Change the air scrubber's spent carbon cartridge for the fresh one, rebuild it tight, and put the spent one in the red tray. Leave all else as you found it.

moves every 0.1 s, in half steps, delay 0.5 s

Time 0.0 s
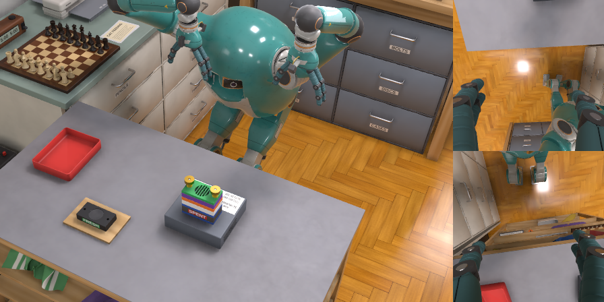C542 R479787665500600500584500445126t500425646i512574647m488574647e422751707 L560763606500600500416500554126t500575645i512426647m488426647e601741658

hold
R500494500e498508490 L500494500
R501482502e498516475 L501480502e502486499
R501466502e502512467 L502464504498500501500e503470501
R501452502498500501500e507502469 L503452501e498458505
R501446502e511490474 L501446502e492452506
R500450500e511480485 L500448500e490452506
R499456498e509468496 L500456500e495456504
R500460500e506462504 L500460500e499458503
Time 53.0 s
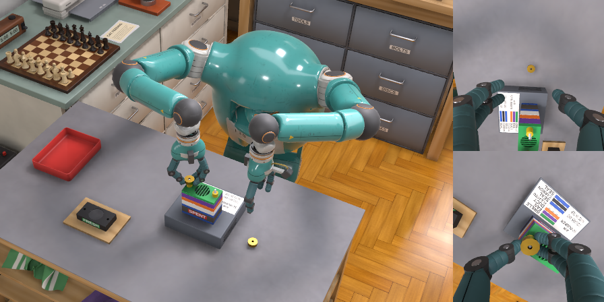C542 R484796546500600500594500533017t500483645i512517646m488517646e439754604 L529790525500600499456499410071t500545646i512456647m488456646e595749555

R501500502500386500500t500505498i500497499m500497499
R501500502500394500500t500499500i500501500m500501500
R500500500500432500500t500498500i500502500m500502500
R500500500t500498500i500504500m500503500e501494502
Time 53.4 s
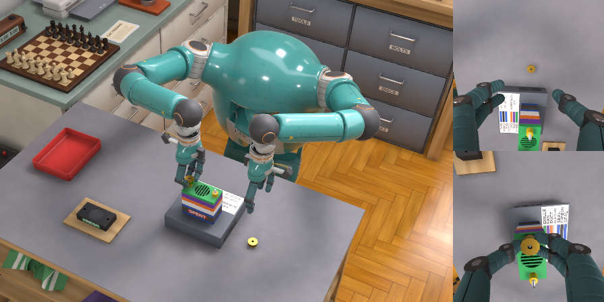C542 R484796546500600500539500592017t500483645i512516646m488517646e439756603 L529790525500600500456500410071t500545646i512456647m488456646e595749555

Rt500498500i500504500m500503500e501492502
Ri500503500m500503500
R500500500500508500500i500501500
R500500500500544500500t500498500i500501500
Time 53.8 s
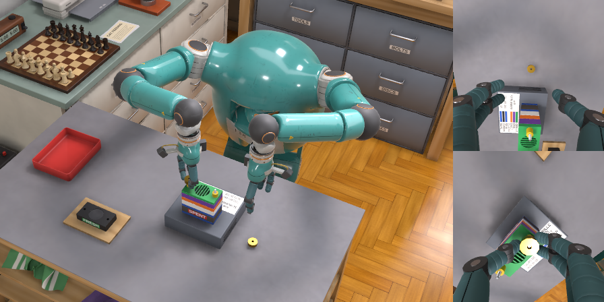C542 R485796546500600500463500593020t500481645i512517646m488519646e439759602 L529790525500600500456500410071t500545646i512456647m488456646e595749555

R500500500500586500500t500498500
R500500500500606500500t500498500i500502501e500488504
R500500500500610500500m500501500
R500500500500610500500t500499500
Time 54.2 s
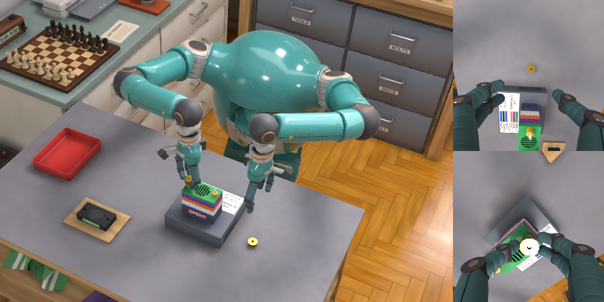C542 R485796546500600500461500592026t500478645i512521646m488522646e440758602 L529790525500600499456500410071t500545646i512456647m488456646e595749555

R500500500500610500500e502488504
R500500500500610500500
R501500502500610500500
R501500502500610500500e500484506
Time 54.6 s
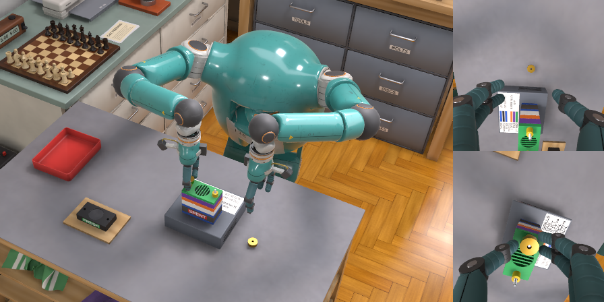C542 R485796546500600500530500595030t500476645i512523646m488523646e440756603 L529790525500600499456499410071t500545646i512456647m488456646e595749555

R500500500500610500500
R500498500500610500500
R500500500500610500500
R500500500498610501500e500486506
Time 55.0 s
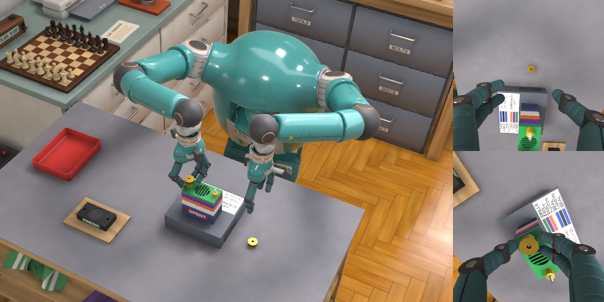C542 R484796546500600500585500552031t500476645i512523647m488524646e440755603 L529790525500600499456500410071t500545646i512456647m488456646e595749555

R500500500500610500500
R500500500499610498500e502484506
R500500500500612500500
R498500501500612500500
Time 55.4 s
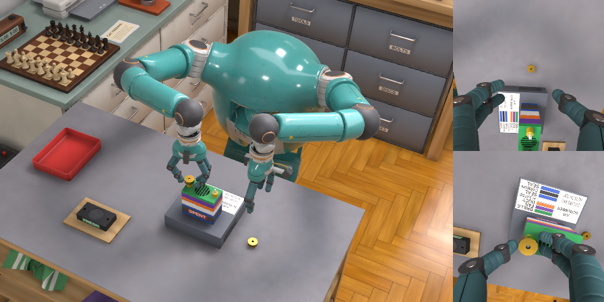C542 R485796546500600500597500474031t500476645i512523647m488524646e440752604 L529790525500600499456500410071t500545646i512456647m488456646e595749555

R500500500500610500500e504484505
R500500500500610500500
R502500499498610501500
R500500500498610501500e505482507
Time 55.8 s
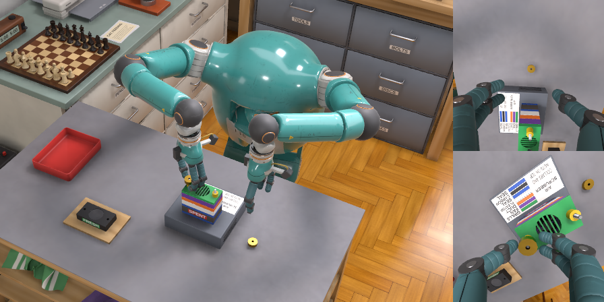C542 R484796546500600500537500407031t500476645i512523647m488524646e441749605 L529790525500600500456500410071t500545646i512456647m488456646e595749555

R498500501500610500500
R501500502499610498500
R500502500500612500500e506482508
R500500500500612500500
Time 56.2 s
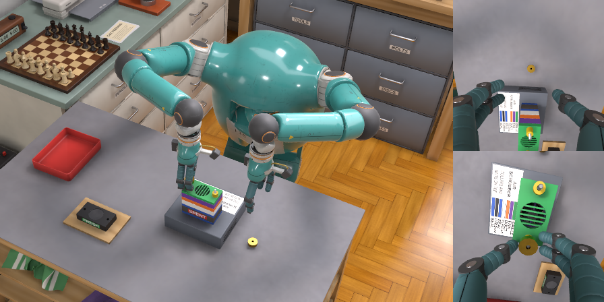C542 R485796546500600500458500409031t500476645i512523647m488524646e441746606 L529790525500600499456500410071t500545646i512456647m488456646e595749555

R502498499500610500500t500504500i500496500m500496500
R503500501500608500500t500510500i500495500m500489500e508480510
R500500500498602501500i500495500m500490500
R500500500498566501500t500499500i500495500m500495500
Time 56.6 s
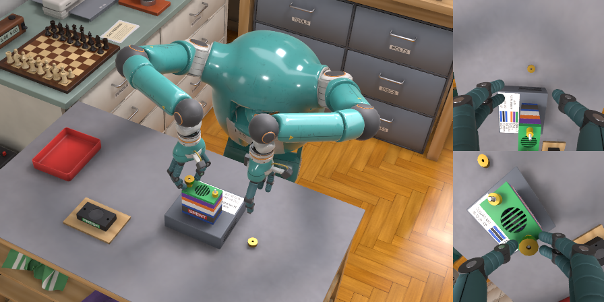C542 R484797546500600500405500468031t500476645i512523647m488524646e442742608 L529790525500600499456500410071t500545646i512456647m488456646e595749555

R498500501500516500500i500498500m500501500
R498500501502458499500t500508497i500496498m500495498
R500500500500412500500t500515496i500492497m500490497
R499500498500390500500t500515496m500490497e493516494
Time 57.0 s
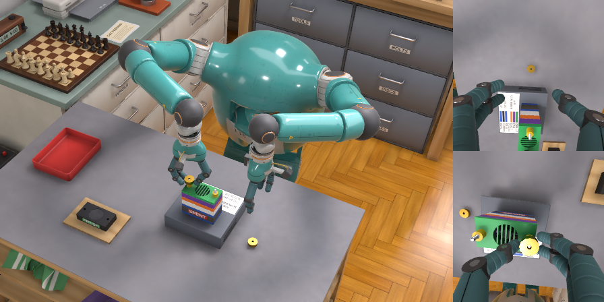C542 R485796546500600500411500546020t500481646i512519647m488517647e444738609 L529790525500600499456500410071t500545646i512456647m488456646e595749555

R497500499500388500500t500512496i500492497
R499500498500388500500t500513495i500491497m500489496
R499500498500386500500t500515494i500490496m500488495e493516494
R499500498500386500500t500516493i500489496m500487495
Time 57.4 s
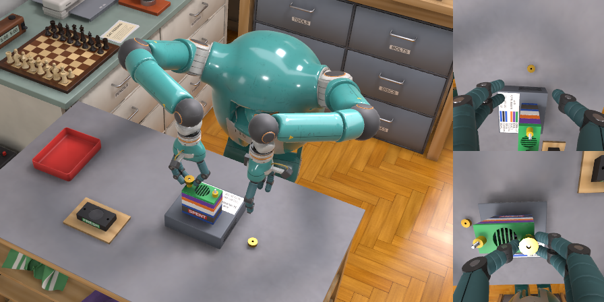C542 R485796546500600500403500525018t500481645i512517646m488516647e443740609 L529790525500600499456500410071t500545646i512456647m488456646e595749555

R499500498500386500500t500517493i500489496
R499500498500388500500e496514495
R501500497500388500500
R501500497500386500500
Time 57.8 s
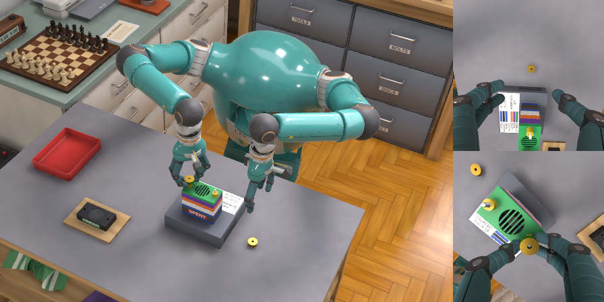C542 R485796546500600500416500445017t500482646i512517646m488516647e442743607 L529790525500600499456499410071t500545646i512456647m488456646e595749555

R501500497500386500500e498514494 L500500500
R502500499500386500500
R504500498500388500500
R504500498500386500500e500514494
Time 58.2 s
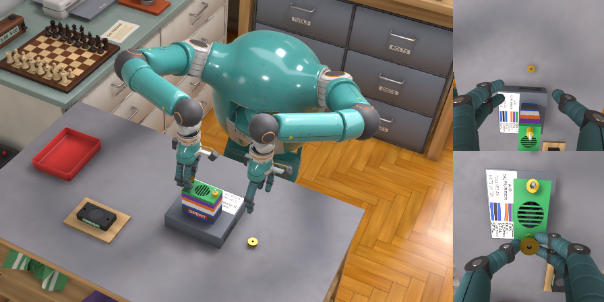C542 R484796546500600500484500401017t500482646i512517646m488516647e441747606 L529790525500600499456500410071t500545646i512456647m488456646e595749555

R504500498500386500500
R504500500500386500500
R504500500500388500500e500508496
R503500501502386499500
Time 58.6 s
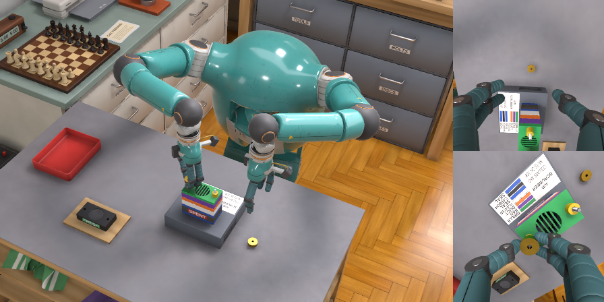C542 R484796546500600500555500416017t500482646i512517646m488516647e440749605 L529790525500600499456500410071t500545646i512456647m488456646e595749555

R503500501502386499500
R503500503500386500500e500508496
R503500503500386500500
R503500503500386500500
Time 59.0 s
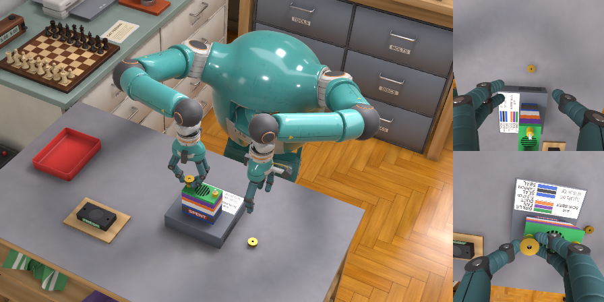C542 R484796546500600500600500495017t500482646i512517646m488516647e439753604 L529790525500600499456500410071t500545646i512456647m488456646e595749555

R502500504501388502500
R502500504501388502500e501506497
R502500504503386501500t500513495i500492498m500490497
R499500503502386499500t500504498i500497499m500497499
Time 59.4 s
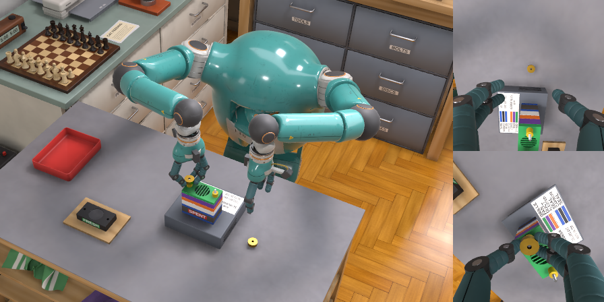C542 R484796546500600500578500563017t500482646i512517646m488516647e439755603 L529790525500600500456500410071t500545646i512456647m488456646e595749555

R499500503500394500500t500499500i500501500m500501500
R499500503500432500500t500498500i500502500m500502500e498502501
Rt500498500i500504500m500504500
Rt500497500i500505500m500505500
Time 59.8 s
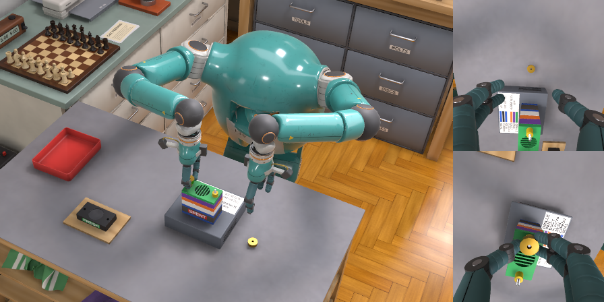C542 R485796546500600500496500600017t500482646i512517646m488516646e440758602 L529791525500600500456500410071t500545646i512456647m488456646e595749555

Rt500496500m500506500
Ri500503500
hold
R500500500500528500500t500500499m500501500
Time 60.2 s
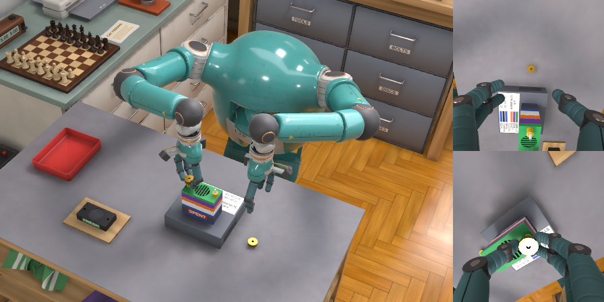C542 R485796546500600500447500585022t500479646i512518646m488517647e440759602 L529790525500600499456500410071t500545646i512456647m488456646e595749555

R500500500500574500500
R500500500500602500500e500480506
R500500500500610500500e501464513
R500498500498614501500
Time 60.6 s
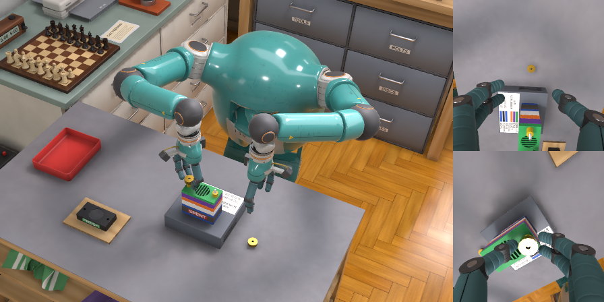C542 R485796546500600500447500585031t500475646i512523646m488523647e439759602 L529790525500600499456500410071t500545646i512456647m488456646e595749555

R500500500498614501500
R500500500500612500500e503486503
R500500500499612498500
R500498500499614498500
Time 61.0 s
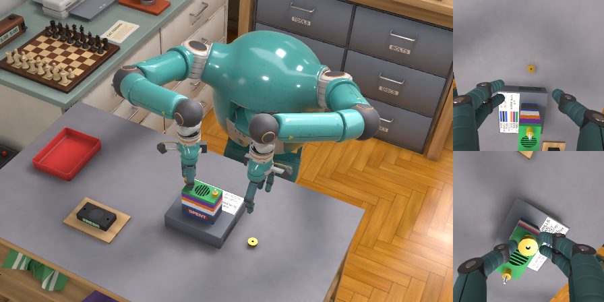C542 R484796546500600500500500600031t500475645i512523646m488524647e439757602 L529790525500600499456500410071t500545646i512456647m488456646e595749555

R500500500500614500500e504484505
R499500498500614500500
R500500500500612500500
R500500500500612500500e502488506
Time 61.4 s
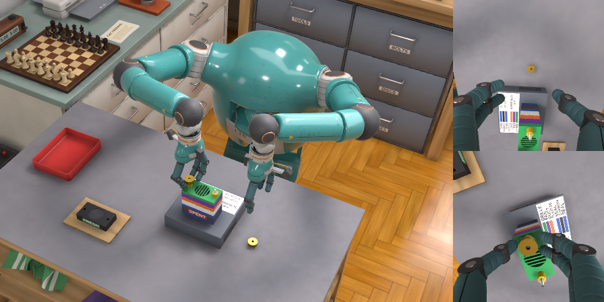C542 R485796546500600500581500559031t500475645i512523646m488524647e440752604 L529790525500600499456500410071t500545646i512456647m488456646e595749555

R500500500500614500500
R500498500499614498500e503482507
R500500500500612500500
R502500499500612500500
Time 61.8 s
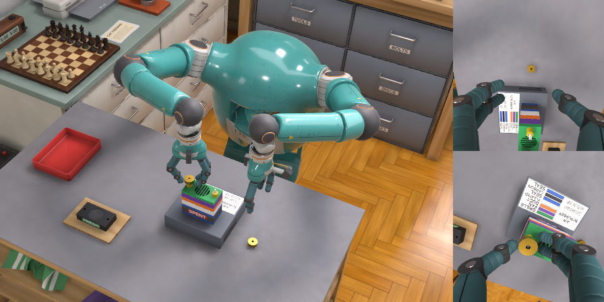C542 R485796546500600500598500480031t500475645i512523646m488524647e440749605 L529790525500600499456500410071t500545646i512456647m488456646e595749555

R502500499500612500500e506480508
R500500500498614501500 L500500500
R500500500498614501500
R500500500499612498500
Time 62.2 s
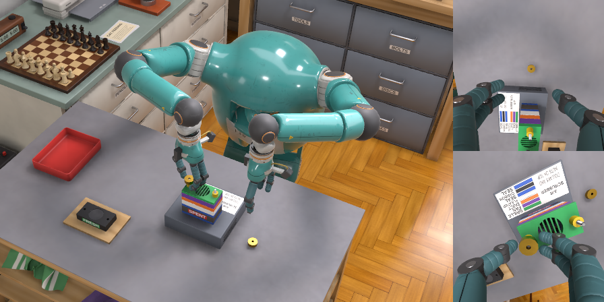C542 R484796546500600500551500414031t500475645i512523646m488524647e441746607 L529790525500600499456500410071t500545646i512456647m488456646e595749555

R500500500499612498500
R500500500500614500500
R501500502500612500500e509480507
R500498500500614500500
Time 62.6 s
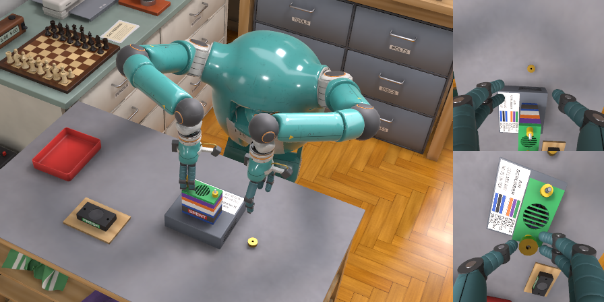C542 R485796546499600500470500405031t500475645i512523646m488524647e442742608 L529790525500600499456499410071t500545646i512456647m488456646e595749555

R500498500500614500500m500499500
R500500500500612500500t500508501i500491501m500490500e509482507
R500500500500612500500t500501500i500499500m500498499
R500500500500584500500t500507498i500494498m500494498
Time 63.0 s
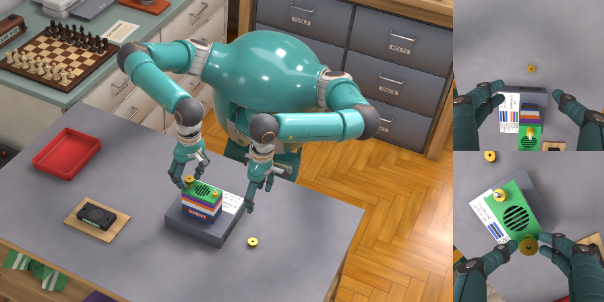C542 R485796546500600500414500449031t500475645i512523646m488524647e443741608 L529790525500600499456500410071t500545646i512456647m488456646e595749555

R500500500498538501500t500501500i500494500m500495500
R500500500500480500500t500506499i500495499m500496500
R500500500500426500500t500511497i500491498m500493498e495508498
R500502500500396500500t500516494i500487495m500490496
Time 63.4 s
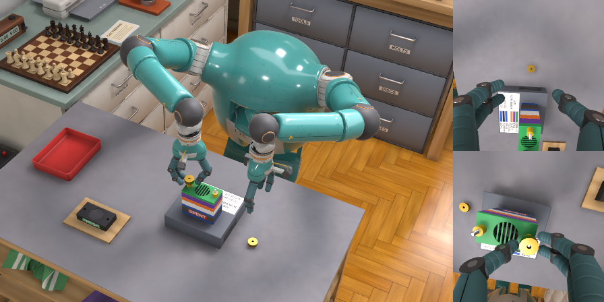C542 R485796546500600501408500539023t500479646i512519647m488519647e446736610 L529790525500600499456499410071t500545646i512456647m488456646e595749555

R500500500500388500500
R500500500500388500500t500511497i500490497m500493498e491518493
R499500498500388500500
R499500498500386500500t500511496i500491497
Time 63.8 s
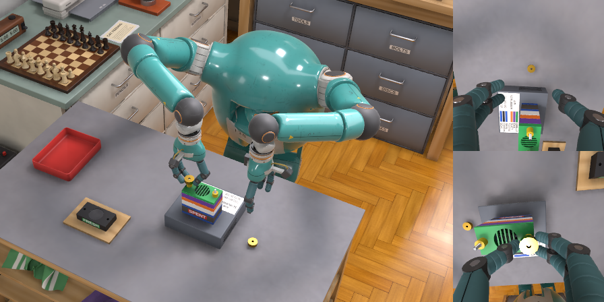C542 R485796546500600500409500541019t500480645i512518647m488516646e446735610 L529790525500600499456500410071t500545646i512456647m488456646e595749555

R499500498500386500500i500490496m500492497e493516494
R499500498500388500500t500513495i500489496m500491497
R502500499501388502500t500515494i500488496m500490496
R502500499500386500500t500516493m500489496e495516493
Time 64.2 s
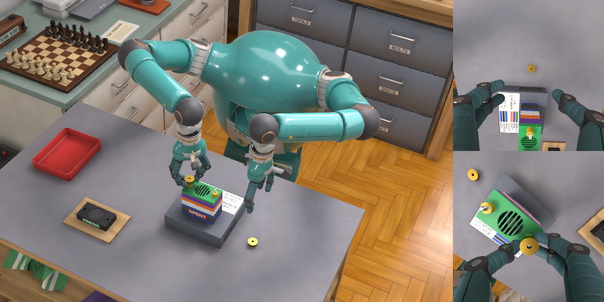C542 R485796546500600500412500452018t500482645i512517647m488516646e443740609 L529790525500600499456500410071t500545646i512456647m488456646e595749555

R502500499500386500500i500488495
R502500499500388500500
R502500499500386500500e499514492
R502500499500386500500
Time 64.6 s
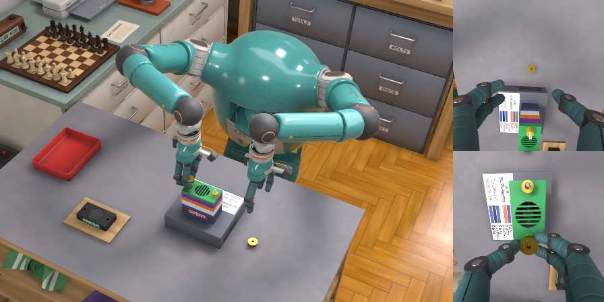C542 R484796546500600500467500406017t500482645i512517646m488515646e442743608 L529790525500600499456500410071t500545646i512456647m488456646e595749555

R502500499500386500500
R502500499501386502500e501512493
R504500500501388502500
R503500501500388500500
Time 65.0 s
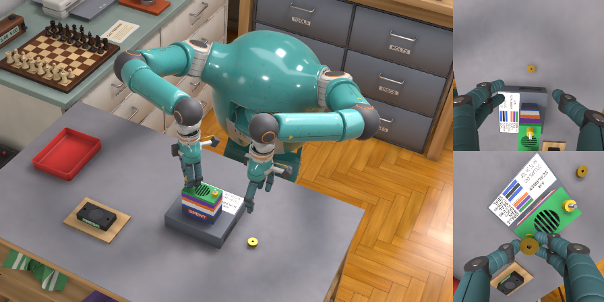C542 R484796546500600500557500418017t500482645i512516646m488515646e440747606 L529790525500600499456500410071t500545646i512456647m488456646e595749555

R503500501502386499500e498510496
R503500501501386502500
R503500501501386502500
R501500502502386499500e498512496
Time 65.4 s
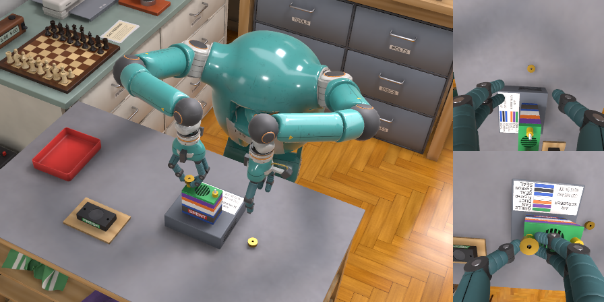C542 R484796546500600500599500487017t500482645i512516646m488515646e440750605 L529790525500600499456500410071t500545646i512456647m488456646e595749555

R501500502502386499500
R501500502500386500500
R501500502500386500500t500515494i500489496m500490496e497510499
R501500502500388500500t500507497i500495498m500495498
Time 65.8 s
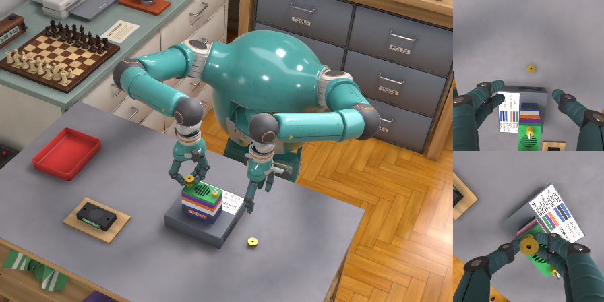C542 R484796546500600500576500564017t500482645i512516646m488515646e440753604 L529790525500600499456500410071t500545646i512456647m488456646e595749555

R501500502501388502500t500499500i500501500m500501500
R499500503501414502500t500499500i500502500m500502500
R498500501500460500500t500498500i500503500m500503500
Rt500497500i500503500m500504500
